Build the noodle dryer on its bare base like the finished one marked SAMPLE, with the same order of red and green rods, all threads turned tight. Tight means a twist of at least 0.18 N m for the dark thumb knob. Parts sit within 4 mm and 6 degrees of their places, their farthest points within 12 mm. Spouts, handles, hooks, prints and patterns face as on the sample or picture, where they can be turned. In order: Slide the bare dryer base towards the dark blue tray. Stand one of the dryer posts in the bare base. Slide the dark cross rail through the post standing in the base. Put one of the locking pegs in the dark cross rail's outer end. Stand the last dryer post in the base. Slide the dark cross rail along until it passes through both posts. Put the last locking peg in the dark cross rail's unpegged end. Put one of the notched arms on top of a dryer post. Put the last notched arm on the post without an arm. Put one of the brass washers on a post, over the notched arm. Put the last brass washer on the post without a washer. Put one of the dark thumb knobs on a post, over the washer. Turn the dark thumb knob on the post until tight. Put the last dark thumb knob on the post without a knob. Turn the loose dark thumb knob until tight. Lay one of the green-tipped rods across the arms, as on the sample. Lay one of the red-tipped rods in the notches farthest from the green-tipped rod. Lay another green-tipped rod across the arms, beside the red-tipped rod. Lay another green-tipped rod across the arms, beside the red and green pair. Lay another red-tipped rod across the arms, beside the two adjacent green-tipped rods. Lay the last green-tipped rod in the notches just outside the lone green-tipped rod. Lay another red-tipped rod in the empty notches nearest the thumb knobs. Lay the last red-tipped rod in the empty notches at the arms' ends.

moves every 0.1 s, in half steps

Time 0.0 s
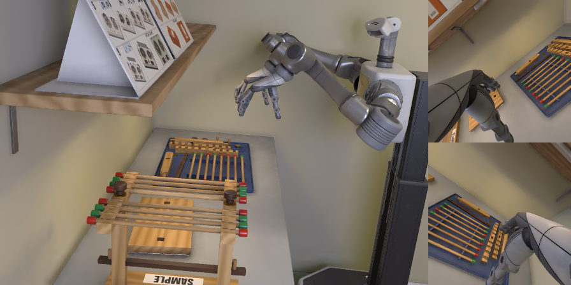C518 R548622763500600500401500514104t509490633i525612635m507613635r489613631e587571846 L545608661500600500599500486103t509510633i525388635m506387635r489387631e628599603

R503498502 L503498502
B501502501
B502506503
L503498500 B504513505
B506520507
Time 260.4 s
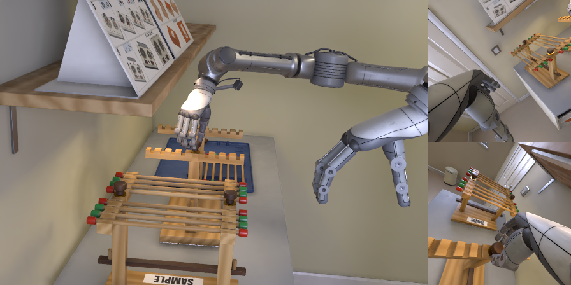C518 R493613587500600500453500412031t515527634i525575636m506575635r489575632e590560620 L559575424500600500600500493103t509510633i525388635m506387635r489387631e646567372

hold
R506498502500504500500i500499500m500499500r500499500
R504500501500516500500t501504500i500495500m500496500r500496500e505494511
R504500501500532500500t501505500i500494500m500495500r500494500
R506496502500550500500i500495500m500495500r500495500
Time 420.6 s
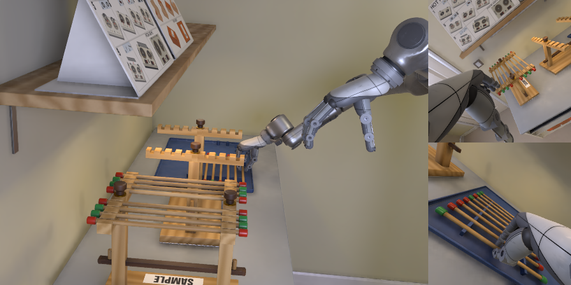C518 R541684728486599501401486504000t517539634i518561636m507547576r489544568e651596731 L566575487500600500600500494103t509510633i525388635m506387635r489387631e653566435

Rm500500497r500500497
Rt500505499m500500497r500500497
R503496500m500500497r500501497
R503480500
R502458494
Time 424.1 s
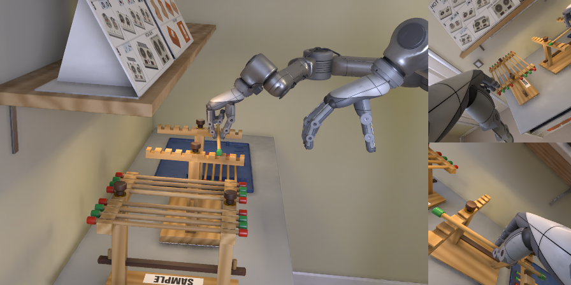C518 R510615616500600501400500505000t517539634i518561635m507547571r489545564e595566684 L566575486500600500600500494103t509510633i525388635m506387635r489387631e653566435

hold
hold
hold
hold
hold
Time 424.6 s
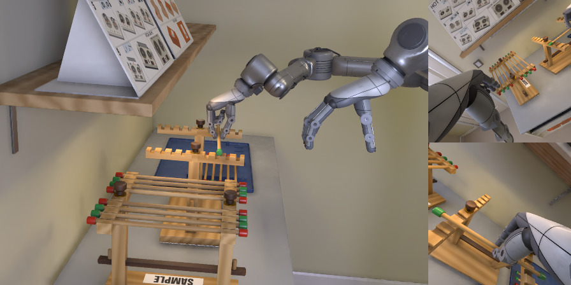C518 R510615616500600500400500505000t517539634i518561635m507547571r489545564e595567684 L566575486500600500600500494103t509510633i525388635m506387635r489387631e653566435

hold
Rt502505499i500494499
hold
R502498504
R504498505
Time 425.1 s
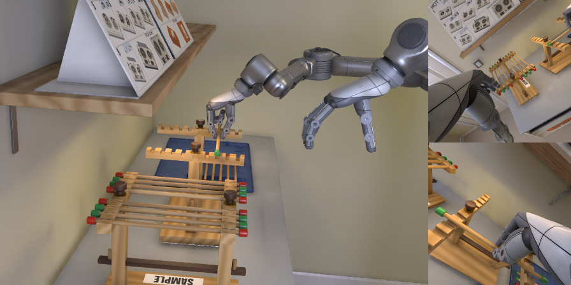C518 R510615617500600500400500505000t517539634i517561636m507547571r489545564e595567684 L566575486500600500600500494103t509510633i525388635m506387635r489387631e653566435

hold
hold
hold
R503502500
R502508497500498500500
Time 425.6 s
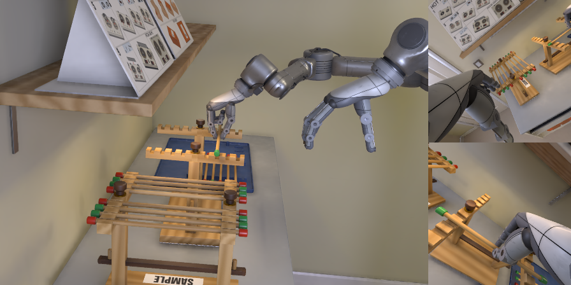C518 R510615617500600500400500505000t517539634i517561636m507547571r489545564e595567684 L566575486500600500600500494103t509510633i525388635m506387635r489387631e653566435

R502512497
R501512498
R502512501
R502512504
R504508508
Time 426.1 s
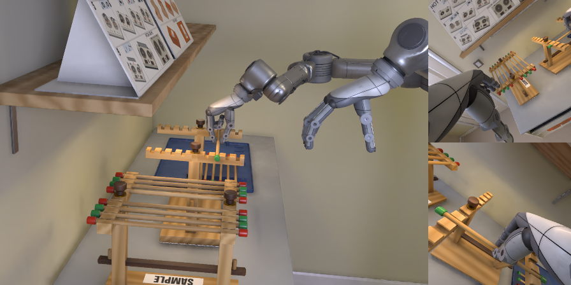C518 R510619616500600500400500504000t517539634i517561636m507547571r489545564e595569684 L566575486500600500600500494103t509510633i525388635m506387635r489387631e653566435

R504502508
R502498507
hold
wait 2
Rt501503499i500497499
Rt500501500i500501500
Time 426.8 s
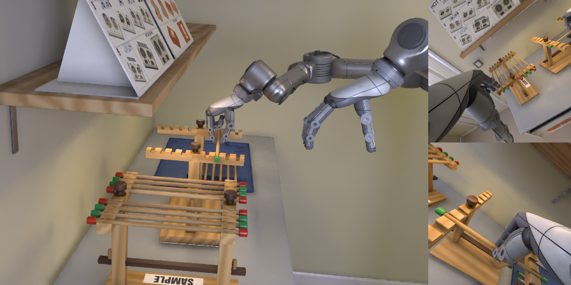C518 R510619617500600500400500504000t517539634i517561636m507547571r489545564e595569684 L566575486500600500600500494103t509510633i525388635m506387635r489387631e653566435

Rt500499500
Ri500501500
Rt500499500i500501500
Rt500499500
Rt499496500i499503500
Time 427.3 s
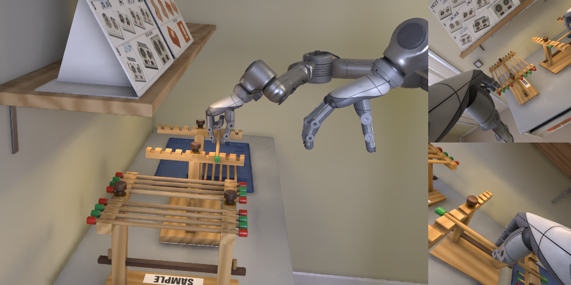C518 R510619617500600500400500504002t516537634i517562636m507547571r489545564e595569684 L566575486500600500600500494103t509510633i525388635m506387635r489387631e653566435

hold
Rt500498500i500504500m500500502r500499502
Rt500501500m500498504r500499505
R503494502t500502500i500501500m500498504r500499505
R503486502m500499504r500500504
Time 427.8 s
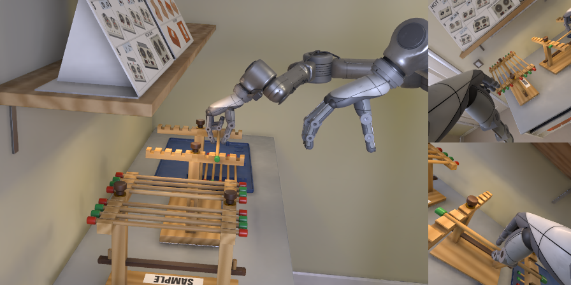C518 R510619617500600500400500504004t516535634i517566636m507546576r489543569e595569684 L566575486500600500600500494103t509510633i525388635m506387635r489387631e653566435

R505474504r500500503
R509460504m500500502
R527462515m500501502
R556480529501500498500e521486543
R582498543m500501502e531494560
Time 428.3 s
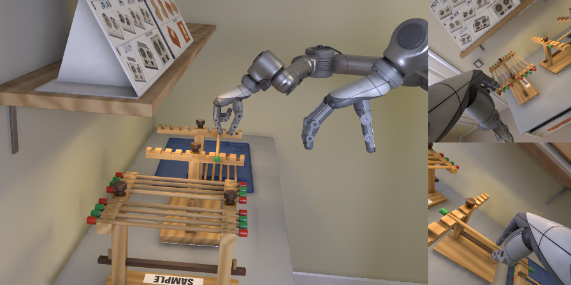C518 R517612620500600501400500504004t516536634i517566636m507546579r489543571e597565690 L566575486500600500600500494103t509510633i525388635m506387635r489387631e653566435

R595508553e543500574
R595520560501502498500i500500499
R587536564
R575544567503500500500
R567558571503500502500
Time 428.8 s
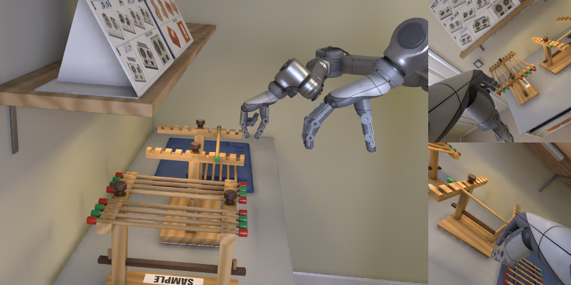C518 R539620636499600503400499505004t516536634i517565635m507547580r489543571e611568709 L566575486500600500600500494103t509510633i525388635m506387635r489387631e653566435

R554566575502502504500
R543572576500502503500e559528551
R530576577499502502500e559526545
R520580577499502502500e554530537
R508582578e549532531
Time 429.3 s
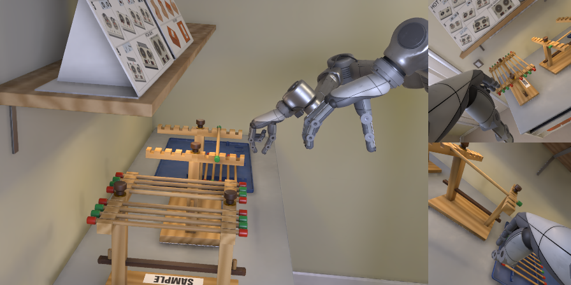C518 R547640656496600503400496506004t516536634i517566635m507547580r489543571e627576723 L566575487500600500600500494103t509510633i525388635m506387635r489387631e653566435

R497582575499500502500e542532524
R488582573498498503500e535534516
R484582570498498506500e528540508
R479578566498498506500e520540503
R477572562499498504500e516538499
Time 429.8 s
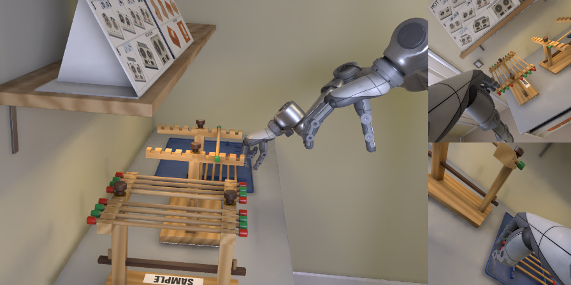C518 R543662674494600501400494505004t516536634i517566635m507547580r489543571e636585727 L566575487500600500600500494103t509510633i525388635m506387635r489387631e653566435

R477560552499498504500e506532495
R482546539499498504500
R489530525499498504500
R496512512
hold
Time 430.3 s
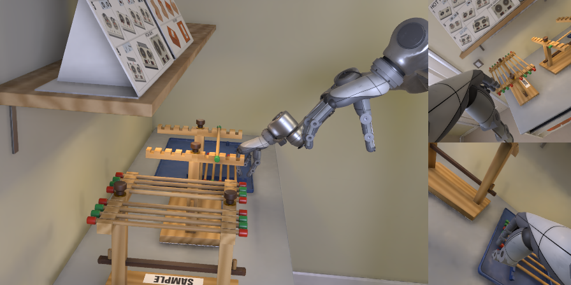C518 R539671682491600501400491503004t516536634i517566635m507547580r489543571e638590727 L566575487500600500600500494103t509510633i525388635m506387635r489387631e653566435

hold
hold
hold
R501498498
R500498497
hold
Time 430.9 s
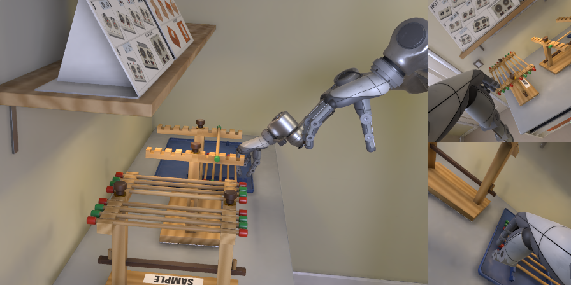C518 R539671682491600501400491503004t516536634i517566635m507547580r489543571e638590727 L566575487500600500600500494103t509510633i525388635m506387635r489387631e653566435

hold
hold
B503500500
B512500499
B525499498
B536499498
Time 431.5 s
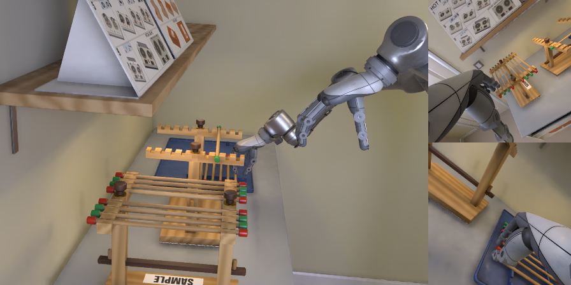C518 R535670682490600501401490504004t516536634i517566635m507547580r489543571e633591727 L563575487500600500600500494103t509510633i525388635m506387635r489387631e647566436

B542498498
B543499497
B538499497
B528499498
B515499500
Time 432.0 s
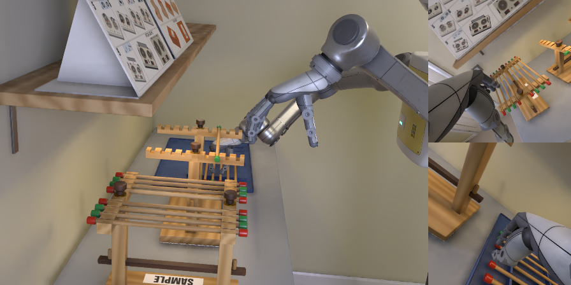C518 R513671686492600501400492505004t516536634i517566635m507547580r489543571e615590730 L538576491501600500600499493103t509510633i525388635m506387635r489387631e627566438

hold
hold
hold
hold
hold
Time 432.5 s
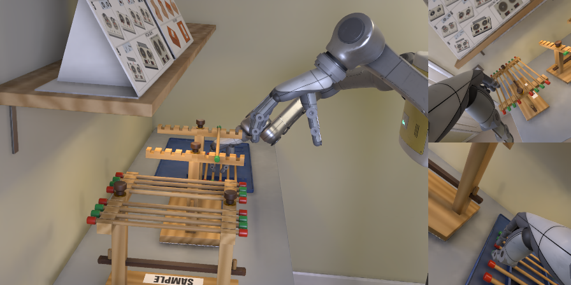C518 R514670686491600501401491504004t516536634i517566635m507547580r489543571e614590730 L540575490500600500600500493103t509510633i525388635m506387635r489387631e626566438

hold
hold
hold
hold
hold
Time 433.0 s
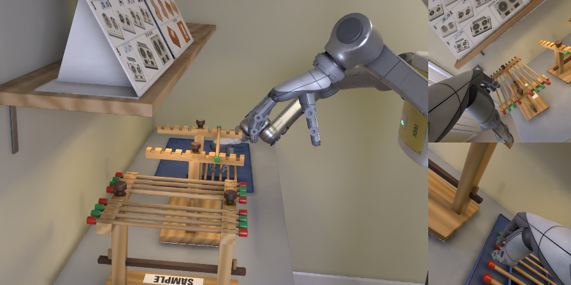C518 R514670686491600501401491504004t516536634i517566635m507547580r489543571e614590730 L539575491500600500600500493103t509510633i525388635m506387635r489387631e626566438

R508502516
R517504535
R527506554500500503500
R535506568
R543510581500500503500
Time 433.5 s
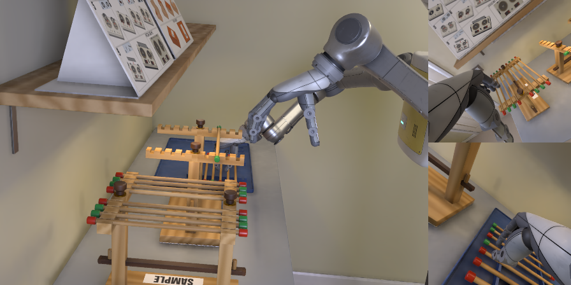C518 R520672698490599501401490504004t516536634i517566635m507547580r489543571e621589734 L539575491500600500600500493103t509510633i525388635m506387635r489387631e626566438

R544510589499500504500
R544512592
R545512590e547484520
R543510584500500503500e543486516
R537508574
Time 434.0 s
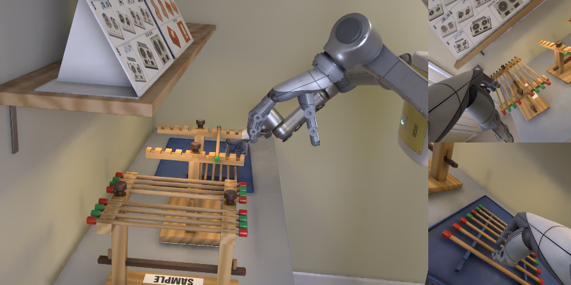C518 R531675721487599501401487504004t516536634i517566635m507547580r489543571e635585740 L539575491500600500600500493103t509510633i525388635m506387635r489387631e626566438

R530508557499500502500
R524506542499500502500
R513502522
hold
hold
R501498498
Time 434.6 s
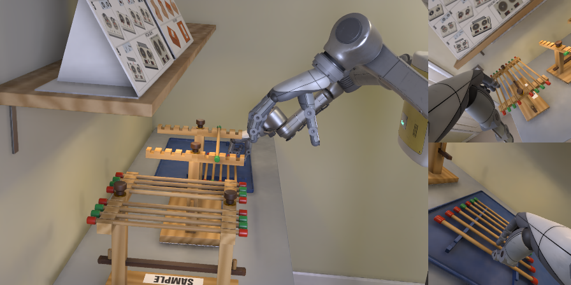C518 R534677728486599500401486504004t516536634i517566635m507547580r489543571e640585741 L539575491500600500600500493103t509510633i525388635m506387635r489387631e626566438

hold
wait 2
R501516498502500501500
R500532497
R500536497
R500528500
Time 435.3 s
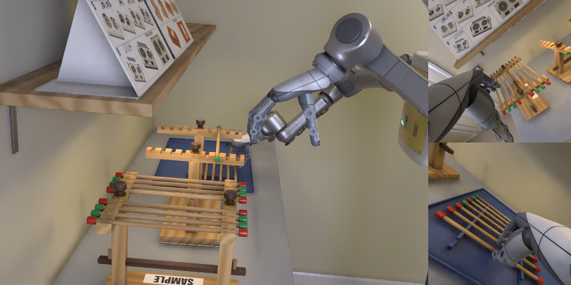C518 R534682728486599501401486504004t516536634i517566635m507547580r489543571e640590740 L539575491500600500600500493103t509510633i525388635m506387635r489387631e626566438

R503516500
R503504500
hold
hold
Rt501502500
Rt501505500i500497500
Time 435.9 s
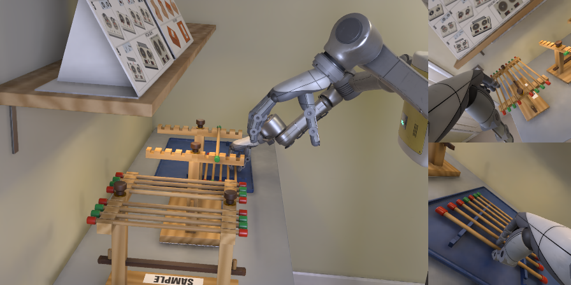C518 R534684728486599501401486504004t516536634i517566635m507547580r489543571e640593739 L539575491500600500600500493103t509510633i525388635m506387635r489387631e626566438

hold
Rt501505500i500496500
Rt500500499i500496501
Rt500502499i500499500
Rt501507498i501495498m500500498r500500498
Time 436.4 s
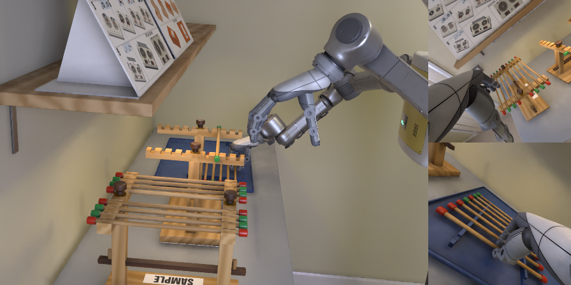C518 R534684728486599501401486504000t517539634i517563636m507547580r489543571e640593739 L539575491500600500600500493103t509510633i525388635m506387635r489387631e626566438

Rt501507498m500500496r500500497
Rt501507498i501495498r500500497
Rt501507498m500500497r500500497
Rm500500497r500500497
Rt501506499m500500497r500500497
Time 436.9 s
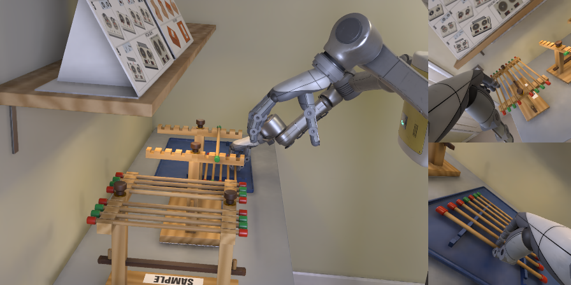C518 R534684728486599501401486504000t517540634i517562635m507547575r489544567e640593739 L539575491500600500600500493103t509510633i525388635m506387635r489387631e626566438

hold
R501494498m500501498r500501498
R501478498
R501458498
R498434493499500502500
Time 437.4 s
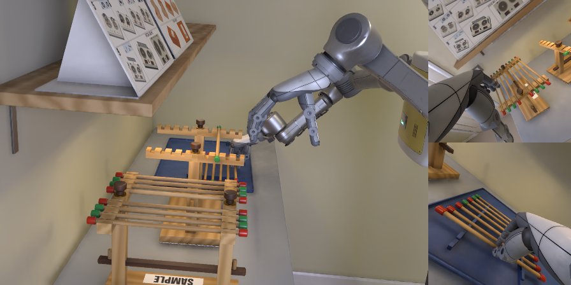C518 R534680728486599501401486504000t517541635i517562635m507548572r489544564e640589740 L539575491500600500600500493103t509510633i525388635m506387635r489387631e626566438

R491416486497500500500
R484404478496500499500
R477398473494500501500
R474396468494502501500e476426502
R475398467493502500500e476424499
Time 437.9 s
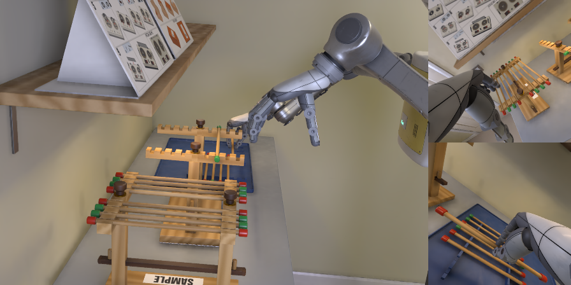C518 R528656722485599497401485505000t517541635i517562635m507548572r489544564e638571743 L539575491500600500600500493103t509510633i525388635m506387635r489387631e626566438

R475398467493502500500
R473398466494500501500
R471400462494500501500
R469402458494500498500
R468406452495500496500
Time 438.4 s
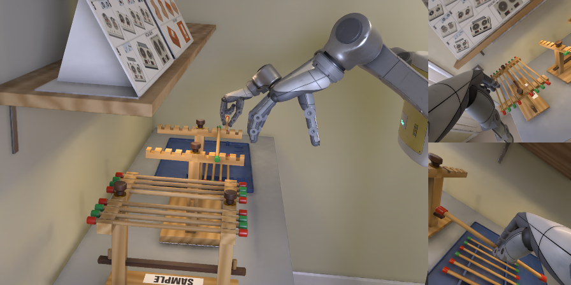C518 R520630712485599492401486507000t517541635i517562635m507548572r489544564e633555741 L539575491500600500600500493103t509510633i525388635m506387635r489387631e626566438

R466410445498500496500
R460420436501500496500
R457430426501500496500e441480476
R454444417500502497500
R453458411501506498500
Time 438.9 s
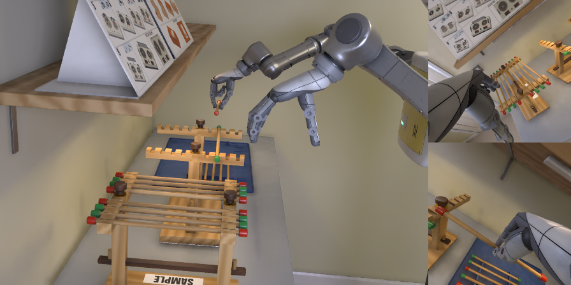C518 R509611695489599491401489508000t517541635i517562635m507548572r489544564e620549736 L539575491500600500600500493103t509510633i525388635m506387635r489387631e626566438

R453470406504508501500
R451480405505510504500
R449488403504510505500e410514444
R452494403504510505500e410514437
R452496403506508505500
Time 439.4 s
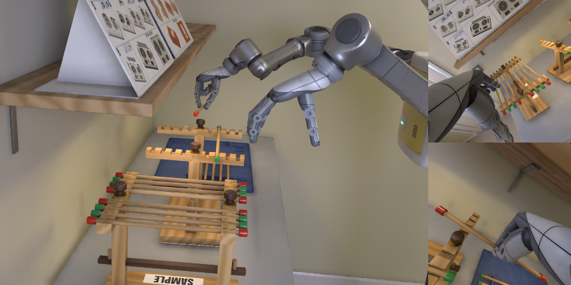C518 R496606670486599495402487516000t517541635i517562635m507548572r489545564e599552724 L539575491500600500600500493103t509510633i525388635m506387635r489387631e626566438

R451500405505506504500
R449502403504502505500
R448506405504500505500
R449508408504496505500e434516417
R447510409504492505500e441514417
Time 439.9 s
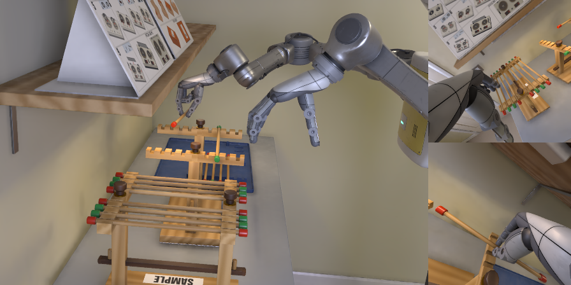C518 R483607647484599499403484518000t517541635i517562635m507548572r489545564e579557704 L539575490500600500600500493103t509510633i525388635m506387635r489387631e626566438

R446512411504490505500e447518417
R448514412504488505500e451522412
R452516420502488507500e459522418
R458514432502488507500
R470520453
